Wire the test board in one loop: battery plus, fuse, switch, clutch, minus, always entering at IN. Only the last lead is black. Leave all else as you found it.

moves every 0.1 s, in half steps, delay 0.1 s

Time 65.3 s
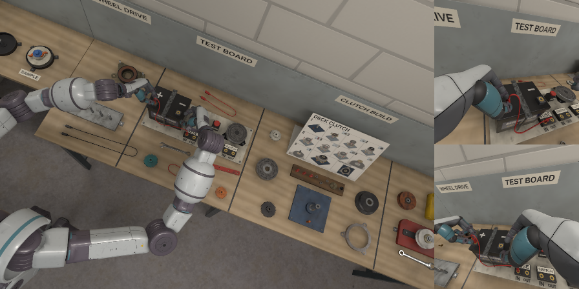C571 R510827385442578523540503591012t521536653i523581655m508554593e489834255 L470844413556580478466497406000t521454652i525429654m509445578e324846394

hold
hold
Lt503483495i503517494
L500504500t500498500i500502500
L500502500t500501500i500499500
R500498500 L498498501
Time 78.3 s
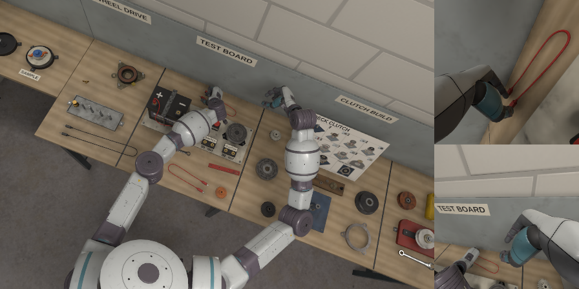C571 R603813409446580524541501591012t521535653i523581655m508554593e632828272 L538889444450581531453505412012t521464653i523419655m509446592e474824323

L502512499
L500512500
L500510500
L500512500
L500512500
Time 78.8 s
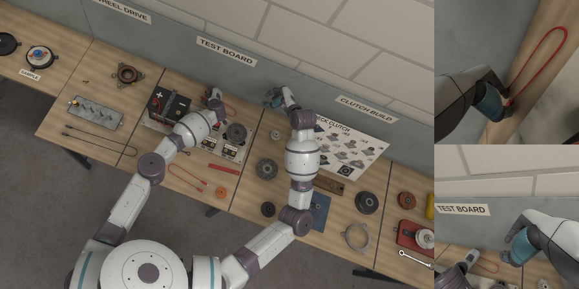C571 R603813409446580524541501591012t521535653i523581655m508554593e632828272 L538892444450581531454505411012t521464653i523419655m509446592e476826322

L500500500
L498498501t502500500
hold
hold
hold
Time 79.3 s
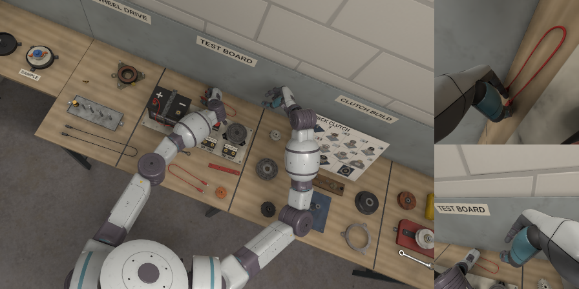C571 R603813409445580524541501591012t521535653i523581655m508554593e632828272 L538892444450581531454505411011t521464653i523419655m509446592e476826322

hold
Rt500498500i500502500 Lt500499500i500503499
Rt500497500i500503500 Lt500495500i501507500
L500500500
Lt500495500
Lt500496500i500506500
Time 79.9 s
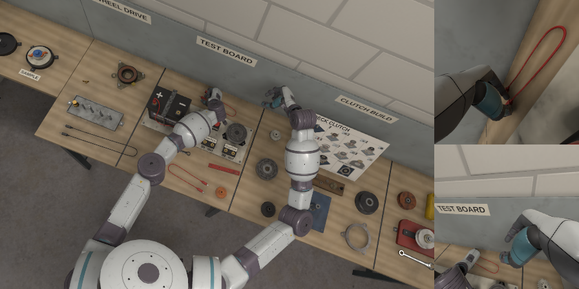C571 R603813409445580524541501591016t521533653i523583655m508554593e632828272 L538892444450581531454505411004t521460653i524426655m509446592e476826322

Lt500496500i500506500
Lt500496500i501507500
Lt501498499i501505498
Lt501491497i502510496m500500498
Lt502485495i503515494m500501496
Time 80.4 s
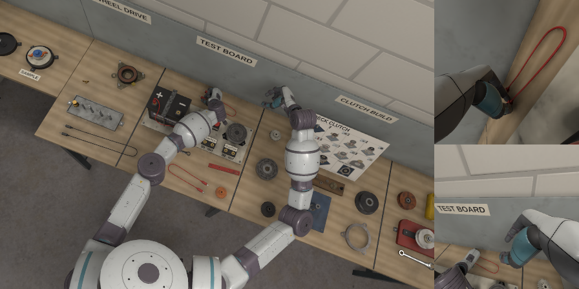C571 R603813409445580524541501591016t521533653i523583655m508554593e632828272 L538892444450581531454505412000t521458653i525430655m509446592e476826322

L500500500t502482494i503516494
R494502500 L500496500m500500496
R487506501 L500492500m500500496
R481510501 L500482500t502484495m500500496
R478510500 L498474501499500498500m500500496
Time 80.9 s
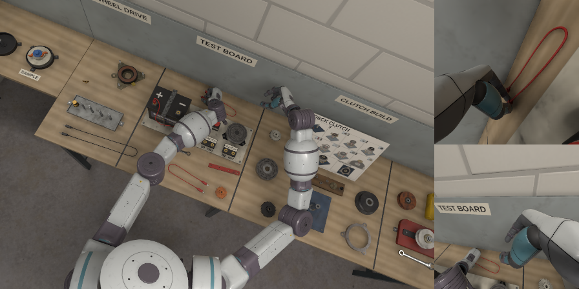C571 R600814409446580524541501591016t521533653i523583655m508554593e632829273 L538890444450581531454505412000t521457653i525430655m509446586e474825323

R474510500500502500500 L496464502
R472512500 L494454502498500496500m500500496
R468514502 L494444502500500496500
R467516503 L492438501500500496500m500499497
R465518504 L490428502498500494500
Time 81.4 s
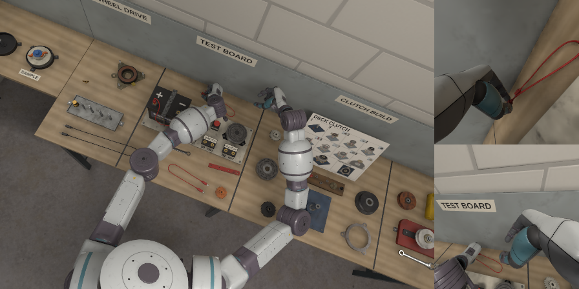C571 R593817409446580524542501591016t521533653i523583655m508554593e630831273 L537877445452582531454507412000t521457653i525430655m509446581e466820327

R464518502500502500500 L491418504497498493500e469454515
R466518501 L490410502499498492500m500499498
R467518503 L488400503499500492500
R467518503 L484394504498500490500
R465520505 L483392505496498491500e473446507
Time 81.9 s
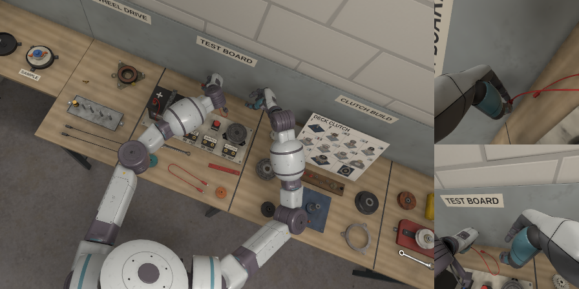C571 R583822410446580525542501591016t521533653i523583655m508554593e628835275 L534852445459586530455509411000t521457653i525430655m509444578e457808331

R465520505500502500500 L483392505498498490500e473428509
R467520505 L484390504497500488500e472426505
R469522504500504500500 L482390503497500488500e476436503
R467520505 L483388500497500488500e481430501
R465522505499502498500 L482394499497498488500e482434499
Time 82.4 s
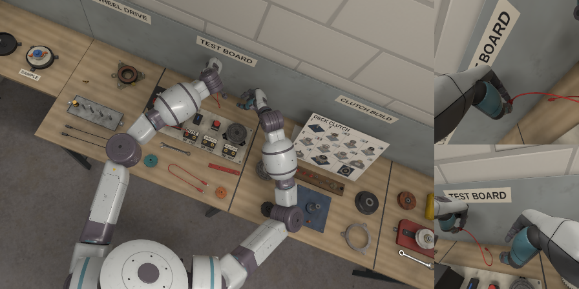C571 R574828412447581526545501589016t521533653i523583655m508554593e626838276 L530823446468591527456511411000t521457653i525430655m509444578e450789333

R468518506502502499500 L484388498497498488500t504484495e487436494
R468522506500504500500 L485392495497500488500e486448493
R468522506 L486390493497500488500e487450490
R466522507500502500500 L484394487497500488500e486454493
R468522506502502499500 L485394484497498488500e487454490
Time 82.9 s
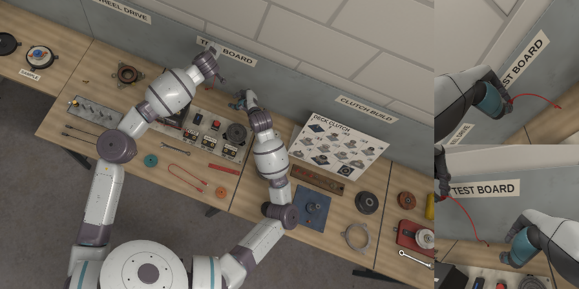C571 R566833414448581527547500588016t521533653i523583655m508554593e622841279 L526793444478594525458514410000t522457653i525430655m509444578e446774331

R468526506 L486404482498498490500e492454490
R468518506500502500500 L490400480498500490500
R469522504500504500500 L491412478498500490500
R470520506500504500500 L491422478499500492500
R471520508e489506509 L492432480499500492500
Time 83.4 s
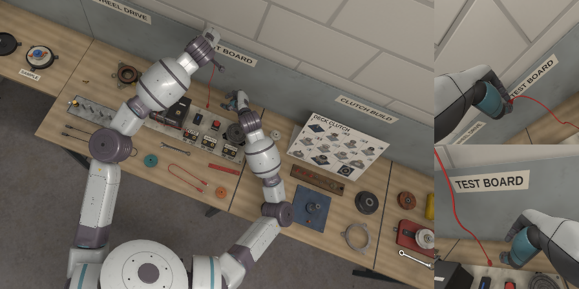C571 R557840416449581529549500587016t521533653i523583655m508554593e618845281 L523769439487596523460517410000t522457653i525430655m509444578e444763328

R473520507500502500500 L492440481499498492500
R477518507 L495448483
R478516505500502500500 L497458482498500496500
R484512502 L498466486498500496500
R484510502500502500500 L495474489
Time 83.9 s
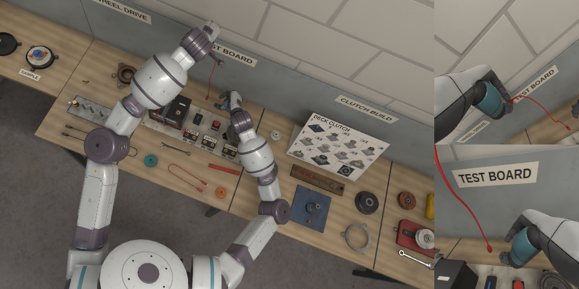C571 R551844417449581530550500586016t521533653i523583655m508554593e615847284 L522755434492597522462518409000t522457653i525430655m509444578e442757326

R486510503 L497484493499500498500e493484494
R491508504 L498490496e493488494
R494504502 Le499498498
hold
hold
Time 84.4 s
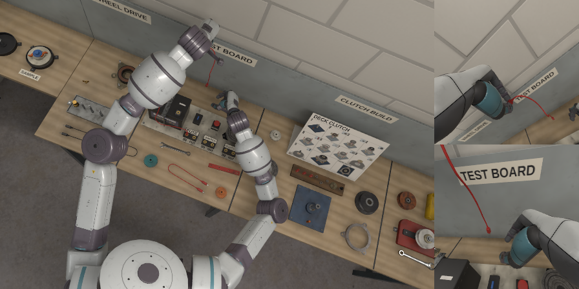C571 R549846418449581530551500586016t521533653i523583655m508554593e613848284 L521753433493597522462518409000t522457653i525430655m509444578e442755326

hold
hold
hold
hold
hold
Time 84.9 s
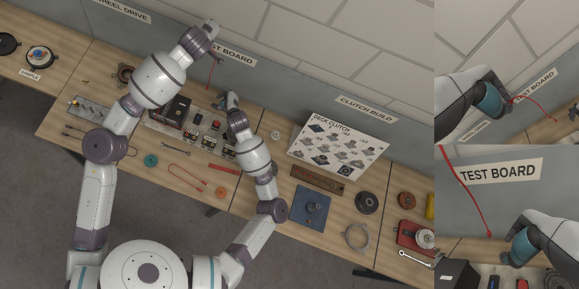C571 R549846418449581530551500586016t521533653i523583655m508554593e613848284 L522753433493597522462518409000t522457653i525430655m509444578e442755326

hold
hold
hold
hold
hold
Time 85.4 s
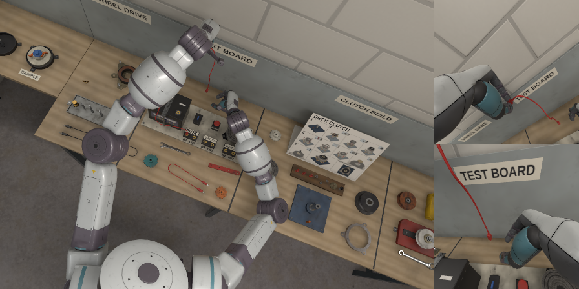C571 R549846418449581530551500586016t521533653i523583655m508554593e613848284 L522753433493597522462518409000t522457653i525430655m509444578e442755326

hold
hold
hold
hold
hold
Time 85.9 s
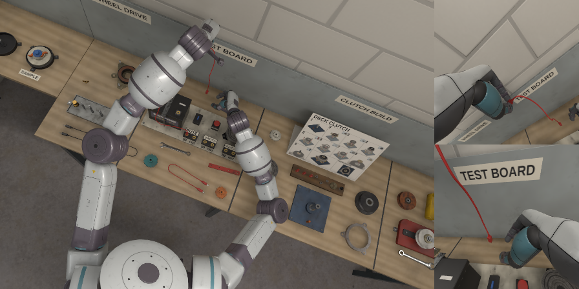C571 R549846418449581530551500586016t521533653i523583655m508554593e613848284 L522753433493597522462518409000t522457653i525430655m509444578e442755326

hold
hold
hold
hold
hold
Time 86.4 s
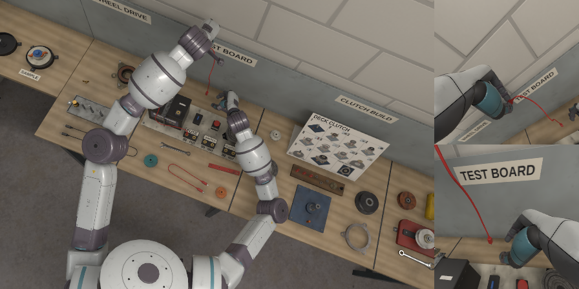C571 R549846418449581530551500586016t521533653i523583655m508554593e613848284 L522753433493597522462518409000t522457653i525430655m509444578e442755326

hold
hold
hold
hold
hold
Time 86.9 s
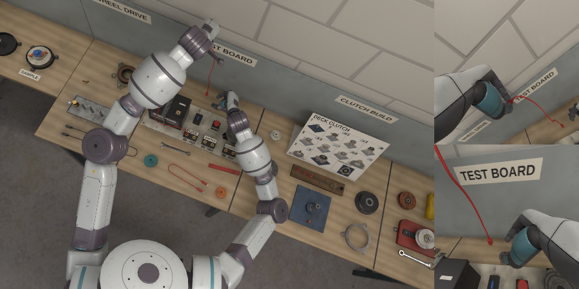C571 R549846418449581530551500586016t521533653i523583655m508554593e613848284 L522753433493597522462518409000t522457653i525430655m509444578e442755326

hold
hold
hold
hold
hold
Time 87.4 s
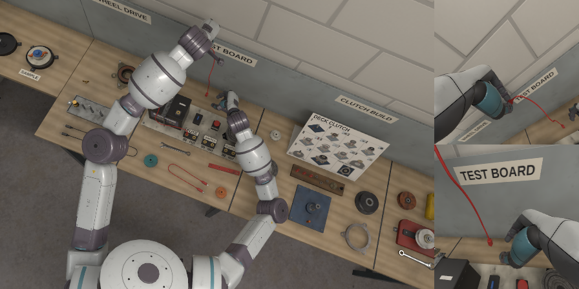C571 R549846418449581530551500586016t521533653i523583655m508554593e613848284 L522753433493597522462518409000t522457653i525430655m509444578e442755326

hold
hold
hold
hold
hold
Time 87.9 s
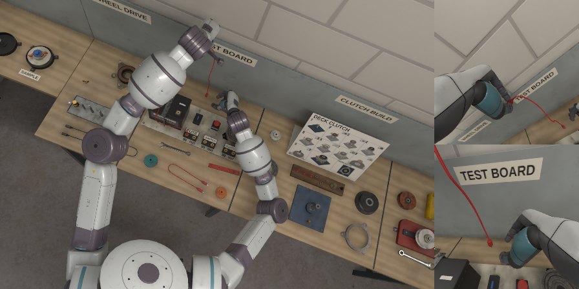C571 R549846418449581530551500586016t521533653i523583655m508554593e613848284 L522753433493597522462518409000t522457653i525430655m509444578e442755326

R489506515 Lt504483495
R474512532
R465512540
R463508537
R466502527
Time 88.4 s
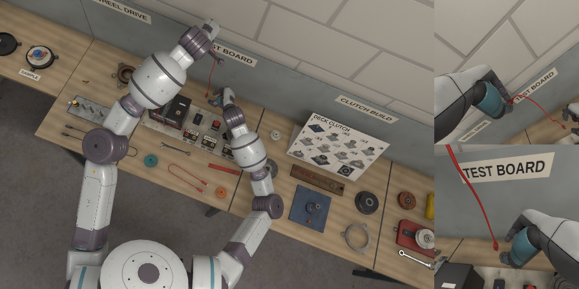C571 R542848425449581529551500586016t521533653i523583655m508554593e606849291 L522753433492597522462518409000t523457653i525430655m509444578e442755326

R473500518
R484498509
hold
hold
hold
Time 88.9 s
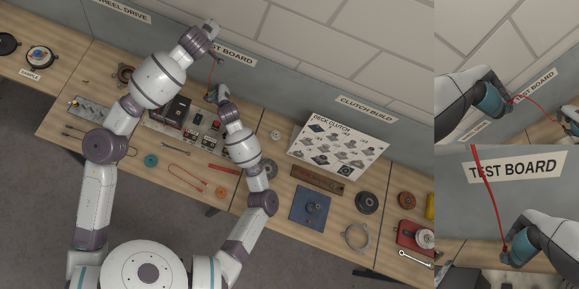C571 R539848428449581530551500586016t521533653i523583655m508554593e603849293 L522753433493597522462518409000t523457653i525430655m509444578e442755326

Rt500501500i500499500 L500500500
Rt500505500i500495500
hold
Ri500495500
Rt500503500i500495500
Rt500503500i501495500
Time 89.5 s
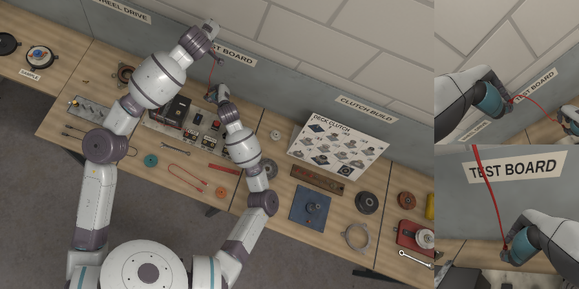C571 R539848428449581530551500586008t521537653i523578655m508554593e603849293 L522753433493597522462518409000t523457653i525430655m509444578e442755326

Ri501495500
Rt500503500i501495500
Rt500503500i500495500
Rt500503500i500495500
Rt500499500i500498500
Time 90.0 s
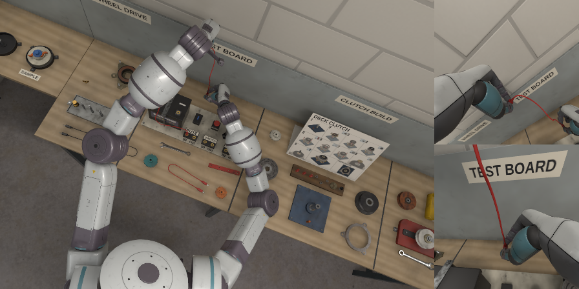C571 R539848428449581530551500586002t522541653i524571655m508554593e603849293 L522753433493597522462518409000t523457653i525430655m509444578e442755326

Rt500505499i501494498m500500498
Rt501511497i502489496m501499496
Rt502517495i503485494
Rm500500496
Rt502516495i502485494m500500496
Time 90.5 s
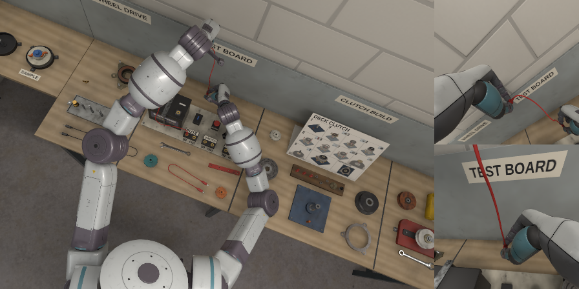C571 R539848428449581530551500586000t521542653i525569655m509554589e603849293 L522753433493597522462518409000t523457653i525430655m509444578e442755326

Rm500500496
Rm500500496
Rm500500496
R501500497 L499504498499500498500
R506500487m500500496 L499524487500498494500
